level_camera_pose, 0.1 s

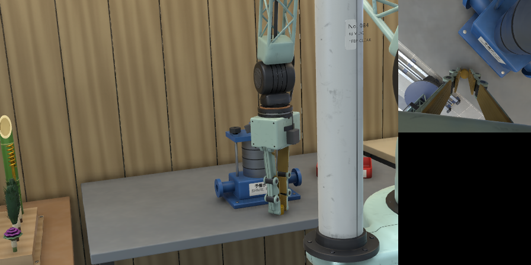R 179 507 1381, 0 100 0, 63 0 78, 26. Camera 536, -1 21 98, 100 6 0
R545627595500600500563500578026

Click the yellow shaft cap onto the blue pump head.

R545625595500600500563500578017
